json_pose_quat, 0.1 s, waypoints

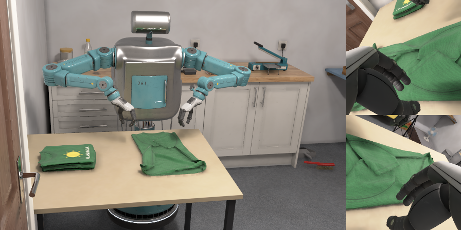R 379 -148 114, -8 6 -100, 59 81 0, 30, tips 15 24 124, 21 69 125, 4 69 125. L 402 144 113, -9 -5 -99, -58 82 0, 30, tips 15 -24 124, 21 -70 126, 4 -69 126. Base. Camera 2229 -355 856, -91 22 -35, 21 98 5
{"right": {"position": [0.379, -0.148, 0.114], "rotation": [0.046, -0.309, -0.950, -0.016], "gripper": 0.030, "thumb": [0.015, 0.024, 0.124], "index": [0.021, 0.069, 0.125], "middle": [0.004, 0.069, 0.125]}, "left": {"position": [0.402, 0.144, 0.113], "rotation": [0.049, 0.303, -0.952, 0.013], "gripper": 0.030, "thumb": [0.015, -0.024, 0.124], "index": [0.021, -0.070, 0.126], "middle": [0.004, -0.069, 0.126]}, "base": [0.000, 0.000, 0.000]}

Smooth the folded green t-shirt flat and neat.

{"right": {"position": [0.378, -0.148, 0.114], "gripper": 0.031}, "left": {"position": [0.405, 0.113, 0.103], "rotation": [0.048, 0.305, -0.951, 0.014], "thumb": [0.016, -0.024, 0.124], "index": [0.021, -0.069, 0.125], "middle": [0.004, -0.069, 0.125]}}
